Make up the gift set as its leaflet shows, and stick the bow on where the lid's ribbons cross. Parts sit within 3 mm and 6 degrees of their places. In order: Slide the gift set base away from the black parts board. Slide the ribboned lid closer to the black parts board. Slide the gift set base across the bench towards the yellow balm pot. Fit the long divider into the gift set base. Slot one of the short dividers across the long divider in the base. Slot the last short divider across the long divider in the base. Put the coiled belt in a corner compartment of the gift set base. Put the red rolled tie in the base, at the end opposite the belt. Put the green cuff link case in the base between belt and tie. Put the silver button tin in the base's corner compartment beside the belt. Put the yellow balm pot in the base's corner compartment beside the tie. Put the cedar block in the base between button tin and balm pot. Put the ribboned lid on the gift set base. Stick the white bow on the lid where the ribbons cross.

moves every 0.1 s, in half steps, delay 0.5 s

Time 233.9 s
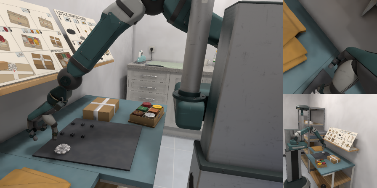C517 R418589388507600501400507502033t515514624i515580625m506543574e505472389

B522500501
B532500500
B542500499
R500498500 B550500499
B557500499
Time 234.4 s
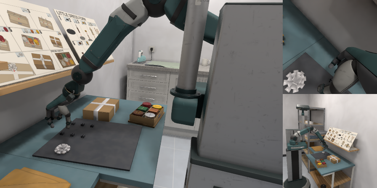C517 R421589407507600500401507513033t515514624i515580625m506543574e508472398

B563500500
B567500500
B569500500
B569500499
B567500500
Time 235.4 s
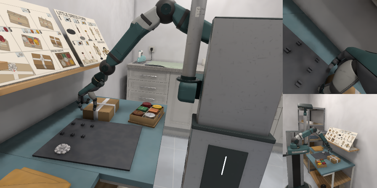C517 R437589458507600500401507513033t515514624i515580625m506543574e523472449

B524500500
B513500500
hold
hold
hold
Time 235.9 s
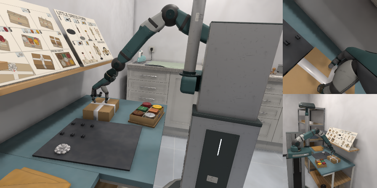C517 R445589486507600499401507513033t515514624i515580625m506543574e532472477

hold
hold
hold
Ri500501500
Rt500494501i501508500m500501505
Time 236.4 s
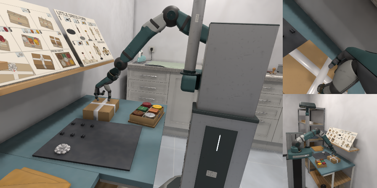C517 R447589493507600500401507513033t515514624i515580625m506543574e534472484

Rt499478500i502525496m499513524
Rt499465494i504540488m497546540
Rt500462485i505538484m498577529
Rt501471483i503523488m499574509
Rt499484487i503512491m500546493
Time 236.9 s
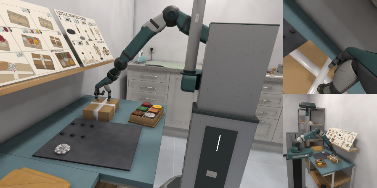C517 R447589493507600500401507513033t515513624i515580625m506543574e534472484

Rt501493494
Rt500497496m500505497
R500504500t501498498
R497522497t500499499
R495542497
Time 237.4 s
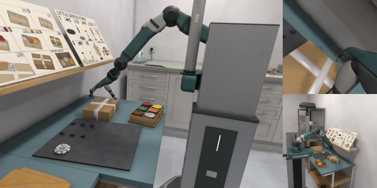C517 R447589492507600500401507513096t515468611i520626610m504621613e534472484

R497552497
R499546498501498502500
R503532497
R504518499
R507510499
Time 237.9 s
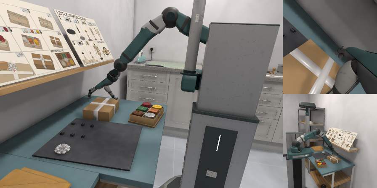C517 R447592492508600499401508513096t515464606i521630607m504630608e533473484

R508504501
R510500499499500506500i500499501
R512496498500500513500i500499502
R513490497502500522500
R516488497503500526500i500498502
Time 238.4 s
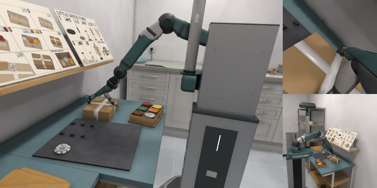C517 R447601492507600500401507512096t515463606i521630606m504630608e530480484

R522486498504500533500
R526484497505500537500t501501500i499497502
R529486497505500537500
R529488497505500537500
R530490496505500537500i500496502
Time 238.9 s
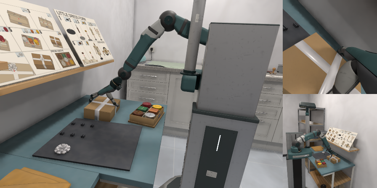C517 R449599492496600501401496513096t515463606i521631606m504630608e531477484

R530490496504500539500
R530494496505500540500
R530496496506500539500
R530498496504500536500
R530498496504500530500
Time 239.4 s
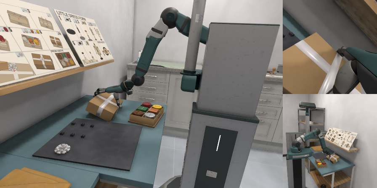C517 R454595491465593506407464512096t515463605i521631606m504630608e533474484

R531492497502500509500t500501502
R533484496498500486500i500496503
R535478495495500475500t500500501
R537476495495500473500t500499499
R539478496497500474500
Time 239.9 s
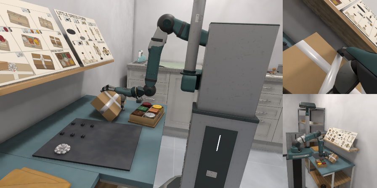C517 R460592490436576509424435510096t515463605i521630606m504630608e529481484

R543478495498500476500
R549482493497500481500i500497502
R555488494498500488500
R557496494499500493500
R555500494499500493500
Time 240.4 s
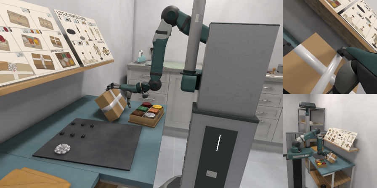C517 R470587489447584508416447511096t515464607i521629607m504631608e533472484

R533502496i500498502
R512502498m500499501
hold
hold
R514504498499500496500m501498501
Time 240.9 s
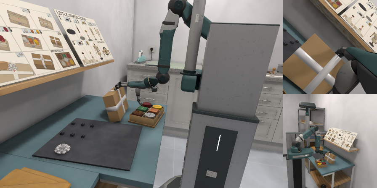C517 R484583487457590507411457512096t515464606i521629607m504631608e540461483

R529504497
R533506496499500496500
R527506495498500494500i500498501
R516500497
R504494499m500499501
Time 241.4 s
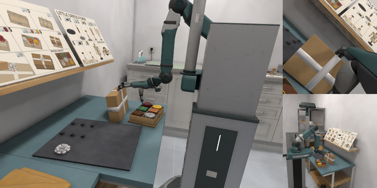C517 R487583487458591507410458512096t515464606i521630607m504631608e541459483

R496484501i500499500
R491476502
R493482501500500500500i500502499m500501500
Rm500501499
hold
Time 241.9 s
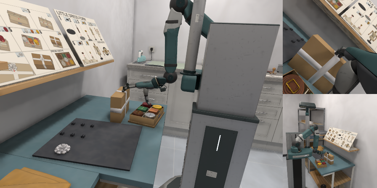C517 R495584485461592506409461512096t515464606i521629608m505630608e542458482

hold
R493482501500500497500t500504504i500493505m500494505
R484464503499500493500t500512510i500487510m500488510
R470458504498500491500i500488510m500488510
R458462506498500488500t500510507i500489508m500488509
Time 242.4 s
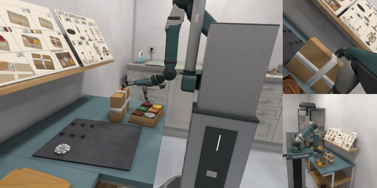C517 R493580486462592506409461512096t515464606i521630607m505630608e545454482

R448470507498500488500t500506504i500488508m500488508
R447476508498500488500t500505502i500487507m500487506
R450490508498500491500t500504502i500486505m500487504
R455504506499500493500t500505503i500486503m500488502
R470520504t500507504m500488501
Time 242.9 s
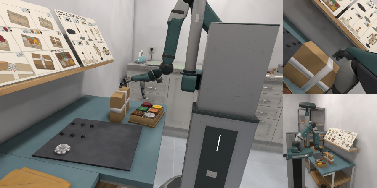C517 R489574486466594505407466513096t515474615i521618617m505619618e551448481

R484526503t500508504i500495500m499490500
R494520502t500512504i500496500m499496500
Rt500512503i500496500m500497500
Rt500509501
hold
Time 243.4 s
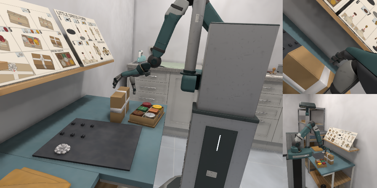C517 R476571488475597504404475513096t515482620i521598626m505600626e554446481

Rt500503500
Rt500504500
Ri500498500m500499499
Rt500506500i500494500m500493500
Rt500511500i500489500m500488500
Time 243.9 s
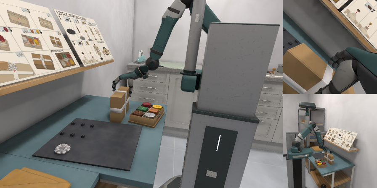C517 R475574488475597504404475513079t515497625i521592626m504592626e550450481

Rt500511500i500489500m500488500
Rt500510500i500489500m500488500
Rt499500500i500499500m500499500
Rt500509499i500496499m500498499
Rt501519498i500492498m500497498
Rt501522497i500489498m500494498
Rt501523497i499486498m500490498
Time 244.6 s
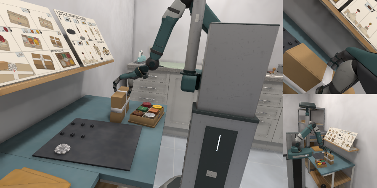C517 R475574488475597504404475513058t515509625i521582626m504582626e550450481

Ri499485499
hold
Ri500486498m500491499
Rt501520497i500487498m500492499
Rt500509499i500494499m500496499
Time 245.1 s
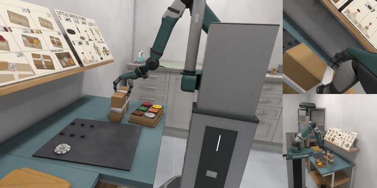C517 R475574488475597504404475513055t515511624i521580625m504581625e550450481

Rt500499500i500501500m500501500
Rt500498500i500503500m500503500
Rt500496500i500505500m500505500
Rt500495500i500508500m500508500
Rt500496500m500506500
Rt500499500i500504500
Rt500501500
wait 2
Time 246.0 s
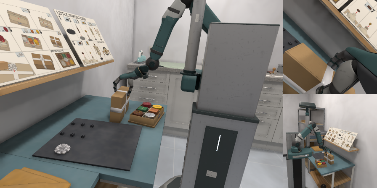C517 R475574488475597504404475513060t515507624i521582625m504583625e550450481

R499500498
R497498500
R497498500
R497498500
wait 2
R497498500
